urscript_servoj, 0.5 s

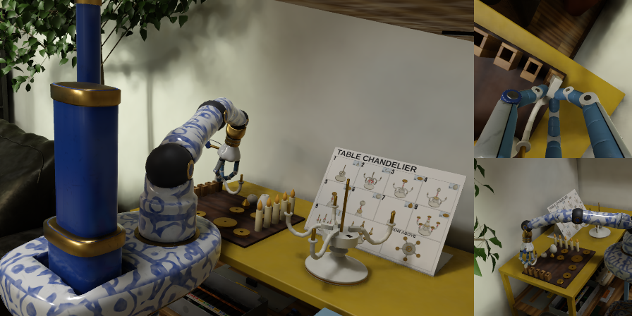R joints -27 71 -5 36 19 68 19, 649 347 68, 1 25 -97, 100 1 1, 7, tips 0 -17 146, 6 7 143, -6 6 143. Torso joints 508. Base. Camera -631 -772 582, 75 62 -25, 65 -76 7
servoj([-0.4789, 1.2326, -0.0921, 0.6215, 0.3367, 1.1825, 0.3290])
rq_move(242)
set_thumb([0.000, -0.017, 0.146])
set_index([0.006, 0.007, 0.143])
set_middle([-0.006, 0.006, 0.143])
set_torso([0.508])
set_base([0.000, 0.000, 0.0000])

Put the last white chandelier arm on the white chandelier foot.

servoj([-0.4787, 1.1663, -0.0950, 0.5877, 0.3261, 1.2764, 0.3565])
rq_move(255)
set_thumb([0.000, -0.005, 0.140])
set_index([0.003, -0.003, 0.139])
set_middle([-0.004, -0.002, 0.140])
set_base([0.000, 0.000, 0.0001])
